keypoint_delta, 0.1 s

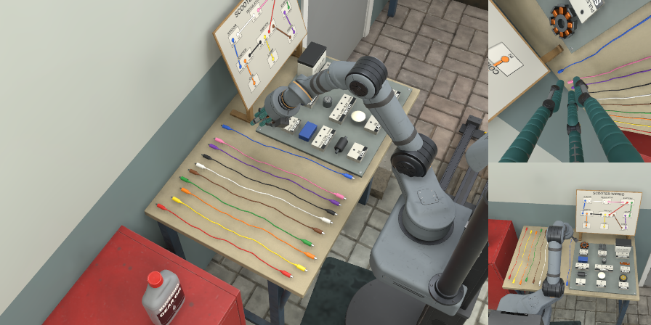R -49 1526 1247, -48 82 30, 76 57 -32, 25. Base. Camera 1653, -5 82 57, 100 6 0

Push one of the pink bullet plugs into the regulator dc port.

R481524490480481496483483526 B500500500
